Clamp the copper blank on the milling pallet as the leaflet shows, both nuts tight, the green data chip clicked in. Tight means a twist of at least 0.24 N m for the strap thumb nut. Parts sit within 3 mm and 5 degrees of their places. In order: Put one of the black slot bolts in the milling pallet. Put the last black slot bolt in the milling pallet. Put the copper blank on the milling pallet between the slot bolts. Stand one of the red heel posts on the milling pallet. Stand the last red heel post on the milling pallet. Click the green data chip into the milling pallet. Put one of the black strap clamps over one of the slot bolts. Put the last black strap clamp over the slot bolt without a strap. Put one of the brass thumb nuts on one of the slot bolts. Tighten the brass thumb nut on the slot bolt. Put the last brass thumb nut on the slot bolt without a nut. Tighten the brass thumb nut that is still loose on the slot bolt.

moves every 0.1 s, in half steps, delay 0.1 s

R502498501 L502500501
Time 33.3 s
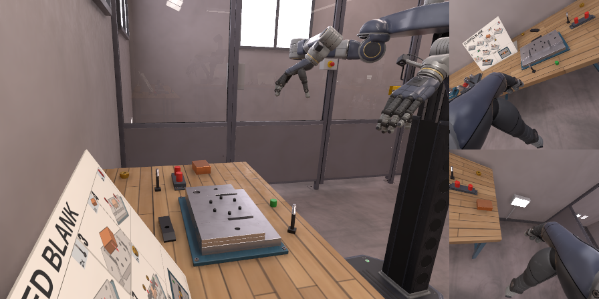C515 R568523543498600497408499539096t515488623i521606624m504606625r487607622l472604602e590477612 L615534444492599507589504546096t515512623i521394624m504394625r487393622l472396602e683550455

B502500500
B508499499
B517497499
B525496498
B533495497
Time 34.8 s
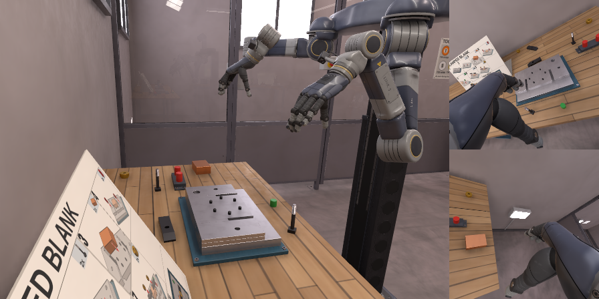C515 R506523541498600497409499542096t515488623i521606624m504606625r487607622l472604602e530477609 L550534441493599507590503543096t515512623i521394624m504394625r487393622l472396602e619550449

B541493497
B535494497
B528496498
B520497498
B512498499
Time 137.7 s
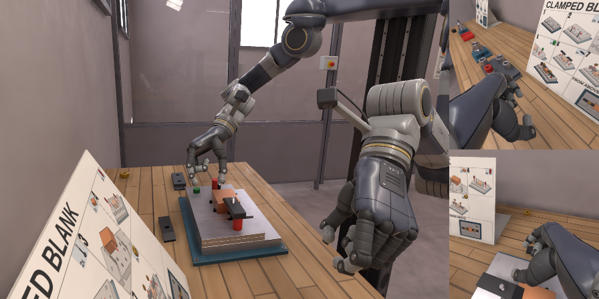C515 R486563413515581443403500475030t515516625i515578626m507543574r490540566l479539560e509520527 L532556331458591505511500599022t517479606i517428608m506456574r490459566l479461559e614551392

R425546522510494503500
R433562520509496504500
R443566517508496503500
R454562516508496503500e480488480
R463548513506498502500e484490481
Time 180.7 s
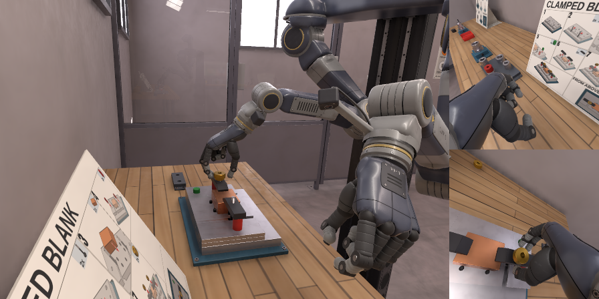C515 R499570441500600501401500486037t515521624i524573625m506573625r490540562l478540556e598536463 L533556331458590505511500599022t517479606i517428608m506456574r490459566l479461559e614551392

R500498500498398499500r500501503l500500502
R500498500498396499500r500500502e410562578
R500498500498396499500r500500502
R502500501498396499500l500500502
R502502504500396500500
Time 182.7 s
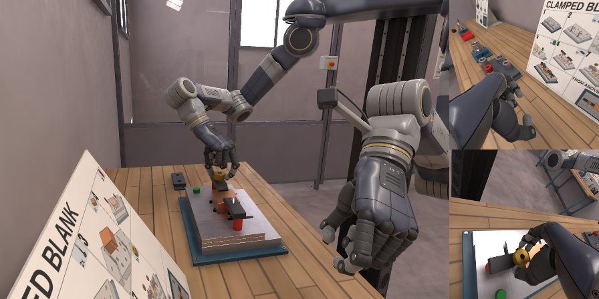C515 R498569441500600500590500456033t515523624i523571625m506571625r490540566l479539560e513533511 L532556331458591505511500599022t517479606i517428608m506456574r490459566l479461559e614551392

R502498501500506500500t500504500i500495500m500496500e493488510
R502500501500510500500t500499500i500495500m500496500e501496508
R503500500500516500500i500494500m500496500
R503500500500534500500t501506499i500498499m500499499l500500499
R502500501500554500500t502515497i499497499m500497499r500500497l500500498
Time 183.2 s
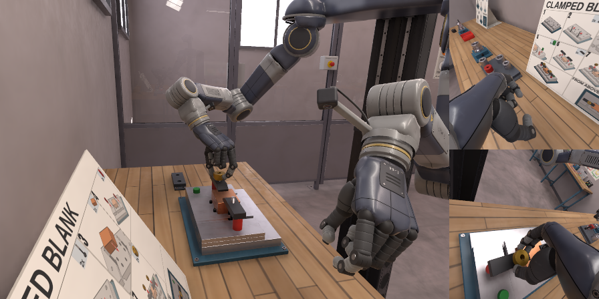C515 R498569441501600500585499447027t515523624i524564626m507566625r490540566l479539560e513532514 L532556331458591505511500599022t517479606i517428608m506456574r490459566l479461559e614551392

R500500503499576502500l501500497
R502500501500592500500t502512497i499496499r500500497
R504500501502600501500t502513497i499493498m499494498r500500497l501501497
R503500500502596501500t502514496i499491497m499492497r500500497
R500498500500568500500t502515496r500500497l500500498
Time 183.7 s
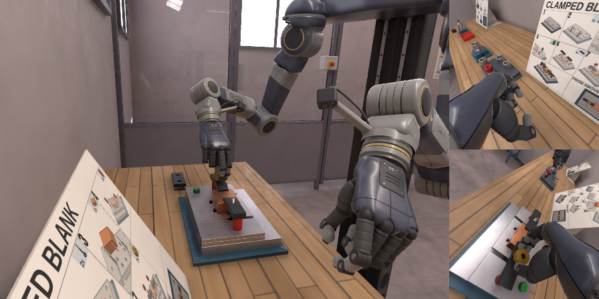C515 R498569441500600500521500402024t515527624i524566625m506567625r490540562l479539556e537545516 L532556331458591505511500599022t517479606i517428608m506456574r490459566l479461559e614551392

R500498500500536500500t502516495m500492497r500500497l500500498
R502498501502522501500l500500498
R502498501502520501500r500501497l500501498
R503500502500520500500
R503500502500520500500
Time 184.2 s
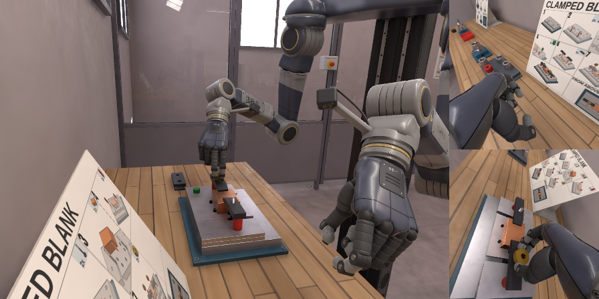C515 R498569441500600500486500401024t515527624i524566625m506567625r490541557l479540552e556552505 L532556331458591505511500599022t517479606i517428608m506456574r490459566l479461559e614551392

R500496500499520502500t503516496r499501499l500501499e552512419
R500496500499520502500e569506365
R504498501500520500500
R504498501503528500500t501517496i498491498r500502499l500501499
R504498501502552501500e571474430
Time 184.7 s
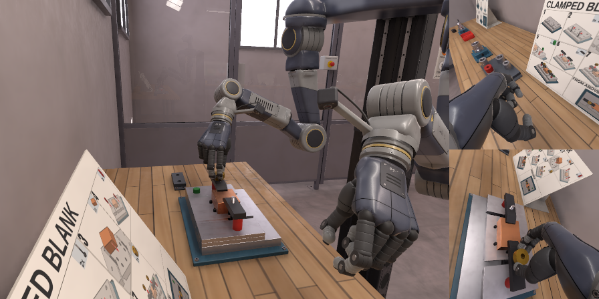C515 R498569441500600499468499405024t516527624i524566625m506566625r490542556l478541551e569552482 L532556331458591505511500599022t517479606i517428608m506456574r490459566l479461559e614551392

R503498502500572500500
R505500504500586500500
R503500502502596501500
R503500502502598501500
R500502503502596501500
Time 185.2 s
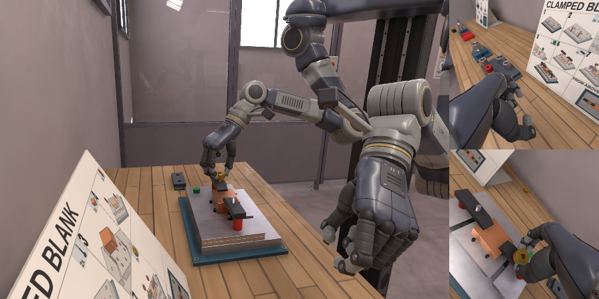C515 R498569441500600500408500462024t515527624i524566626m506567625r490543556l478542551e597534457 L533556331458591505511500599022t517479606i517428608m506456574r490459566l479461559e614551392

R500502503500590500500
R502500501500584500500
R502500501502578501500e503420435
R500500500502570501500e489480475
R499500502502562501500e479528502
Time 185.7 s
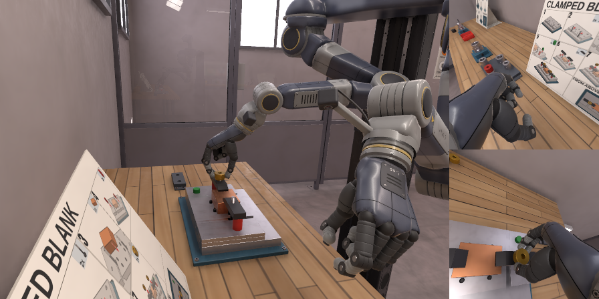C515 R499569441500600500407500537024t515527624i524566626m506567625r490543556l478542551e601514439 L532556331458591505511500599022t517479606i517428608m506456574r490459566l479461559e614551392

R499498504502540501500e482530507
hold
hold
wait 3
R500500503
hold
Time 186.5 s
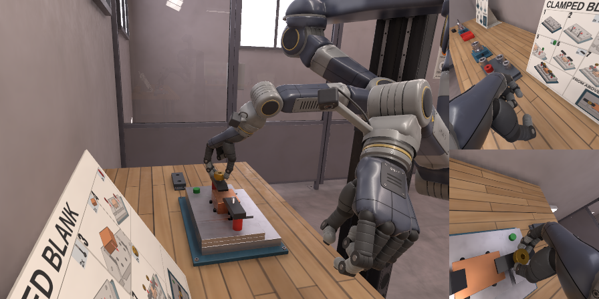C515 R498569441500600500415499552024t515527624i524566626m506567625r490543556l478542551e599518440 L533556331458590505511500599022t517479606i517428608m506456574r490459566l479461559e614551392

hold
Rt501509498i499495499m500496499e496508505
Rt500501500i500499500m500499500e497516510
R502500504500496500500t500499500i500501500m500501500e497520515
R500500503498490499500t500498500i500503500m500503500e499524522
R499500504498470499500t500497500i500504500m500504500e500546547
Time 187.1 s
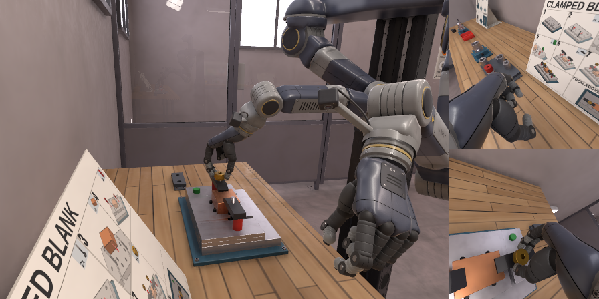C515 R498569441500600500413500549028t515525625i524568626m506568625r490543556l478542551e599522444 L533556331458590505511500599022t517479606i517428608m506456574r490459566l479461559e614551392

R500500503500446500500t500494500i500507500m500506500r500499502l500499501
R502500504500424500500t500496500i500505500m500503500r500498504l500498504e502554571
R502500504498408499500i500502500r500496505l501497504
R499498502500400500500r500498506l501499505
R499498502499400502500r500500504
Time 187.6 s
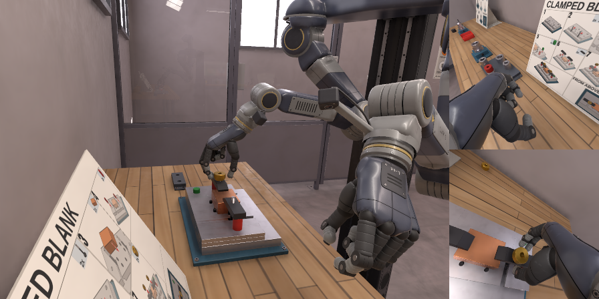C515 R499570441500600500401500488038t515521625i524574626m506573625r490540560l478539554e599534460 L533556331458590505511500599022t517479606i517428608m506456574r490459566l479461559e614551392

R499498502498398499500r500501503l500500503e422566582
R500498500498396499500r500500502
R502498501498396499500m500501500r500500502l500500502
R502500501498396499500r500500502
R500500503498396499500l501500501
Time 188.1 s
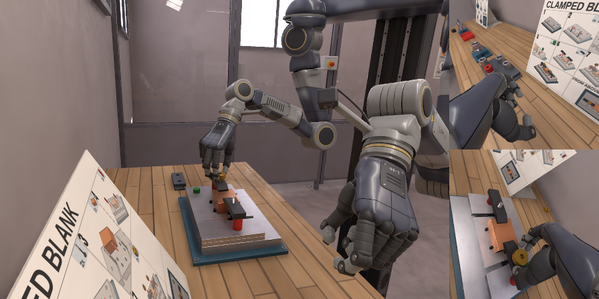C515 R498569441499600500454500411038t515520625i524573626m506573625r490540565l478539559e577551483 L532556331458591505511500599022t517479606i517428608m506456574r490459566l479461559e614551392

R502502504500398497500e352496610
R504502505501398498500
R504504508501398498500
R502502504500398497500
R502500501501400498500e371440520
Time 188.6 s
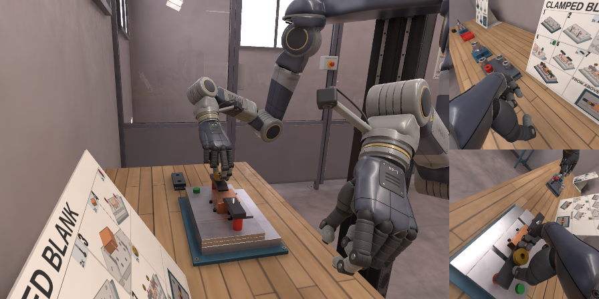C515 R498569441499600500548500412038t515520625i524573626m506574625r490541566l479539559e539548507 L532556331458591505511500599022t517479606i517428608m506456574r490459566l479461559e614551392

R502500501501412498500e383432518
R502500501501432498500e405432515
R500500503498462499500
R502500504498488499500e480484503
hold
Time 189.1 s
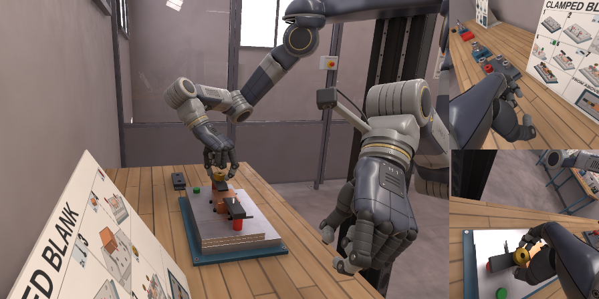C515 R498569441500600500590500457038t515520625i524573626m506574625r490541566l479539559e512533512 L532556331458591505511500599022t517479606i517428608m506456574r490459566l479461559e614551392

R502498501
hold
hold
R503500500
R504500498
hold
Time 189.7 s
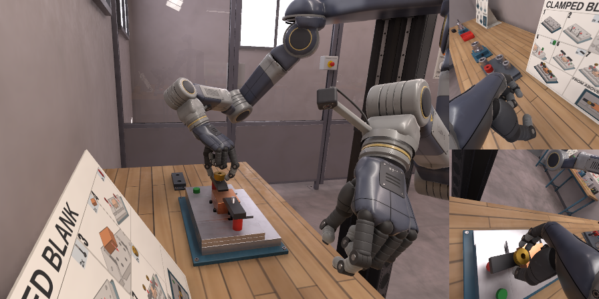C515 R498570441500600500590500456038t515520625i524573626m506574625r490541566l479539559e512533512 L532556331458591505511500599022t517479606i517428608m506456574r490459566l479461559e614551392

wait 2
Rt500506500i500493500m500495500
hold
R502498501500502500500t500506500i500493500m500495500
R502498501500506500500t500505500i500493500m500495500
R502498501500510500500t500500499i500498499m500495500
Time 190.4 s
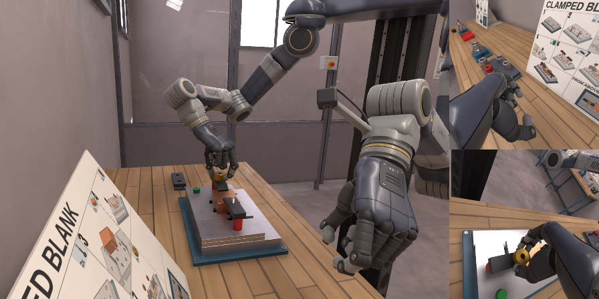C515 R498569441500600500590500456028t515525625i524567626m506569625r490541566l479539559e512533512 L532556331458591505511500599022t517479606i517428608m506456574r490459566l479461559e614551392

R502498501500516500500m500495500
R502500501500532500500t501509498i499494498m500499499
R502500501502554501500t502516497i499491498m500497498r500500497l500500498
R502500501502576501500t502516497
R503500502500594500500m500495498r500500497l501500497
